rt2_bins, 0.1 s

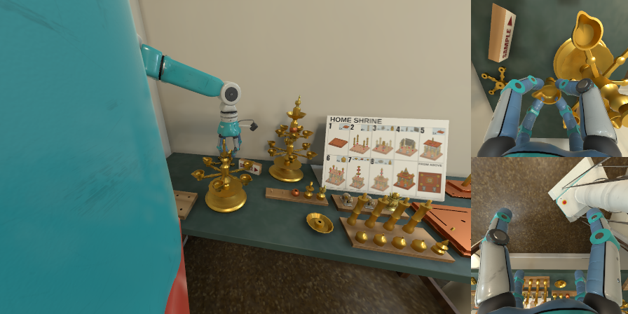R 276 -151 251, 0 0 -100, -8 100 0, 126, tips 0 -73 123, 72 0 123, 0 72 123, -72 0 123. L 373 560 150, 1 1 -100, 9 -100 0, 27, tips 0 20 123, 20 0 123, 0 -20 123, -20 0 123. Base. Head 60 28. Camera 122 79 421, 44 76 -47, 87 -50 0

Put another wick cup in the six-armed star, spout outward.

0 128 128 128 128 128 128 0 128 128 128 128 128 128 128 128 128 128 128 128 128 128 125 128 128 128 230 128 128 128 128 129 128 128 128 128 128 129 128 128 128 128 128 128
